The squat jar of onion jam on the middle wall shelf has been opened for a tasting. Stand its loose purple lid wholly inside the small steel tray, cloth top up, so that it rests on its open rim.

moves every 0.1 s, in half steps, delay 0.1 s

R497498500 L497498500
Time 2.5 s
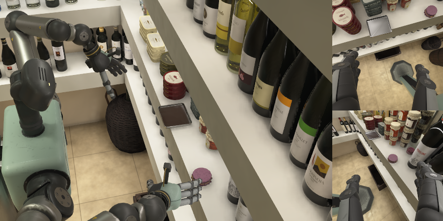C541 R506741440527557578596488476126t500425645i523574647m500574647r477574647e419700341 L453737562548588497490502400126t500576645i523426647m500426647r477426647e356697601

Li500498499r500498499
Li500490495r500490495
Li500486493r500486493
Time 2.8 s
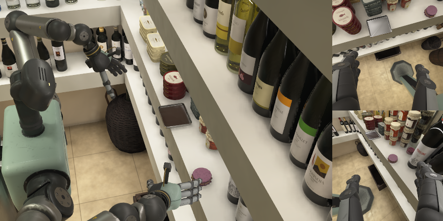C541 R506741440527557578596488476126t500425645i523574647m500574647r477574647e419700341 L453737562548588497490502400126t500576645i523425646m500426647r477425646e356697601

Li500480489r500480489
Li500485491r500485491
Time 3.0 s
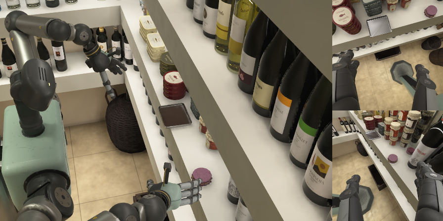C541 R506741440527557578596488476126t500425645i523574647m500574647r477574647e419700341 L453737562548588497490502400126t500576645i523416642m500426647r477416642e356697601

Li500487491r500487491
Li500491492r500491492
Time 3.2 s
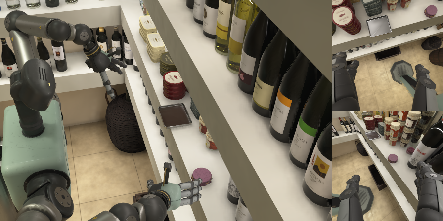C541 R506741440527557578596488476126t500425645i523574647m500574647r477574647e419700341 L453737562548588497490502400126t500576645i523405636m500426647r477405636e356697601

hold
hold
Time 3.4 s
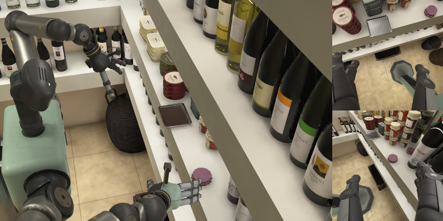C541 R506741440527557578596488476126t500425645i523574647m500574647r477574647e419700341 L453737562548588497490502400126t500576645i523400631m500426647r477400631e356697601

L506504503495502494500t500496500m500504500
L519512509485506487500t500493500m500508500e504562537
